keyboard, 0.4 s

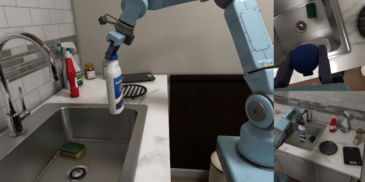R -93 122 725, -47 87 14, 27 -1 96, 42. Base. Camera 553, -2 35 94, 100 4 0

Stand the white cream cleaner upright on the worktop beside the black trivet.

> d41 r5 w82 e11 x10
